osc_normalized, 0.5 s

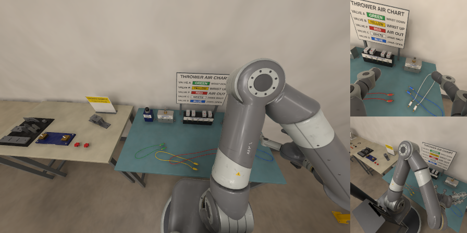R 373 -273 442, 91 9 -40, 15 -98 12, 105, tips 0 -70 176, 30 124 157, 0 58 178, -30 124 157. Base. Head 6 49. Camera 17 164 917, 66 7 -75, 10 -99 0

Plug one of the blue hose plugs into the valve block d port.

[-0.242, 0.093, -0.410, 0.132, 0.107, 0.302, 0.12, 0.000, 0.085, -0.001, 0.000, 0.000, 0.000, 0.000, -0.127, -0.114, 0.000, 0.000, 0.000, 0.000, 0.000, 0.000, 0.000, 0.000]
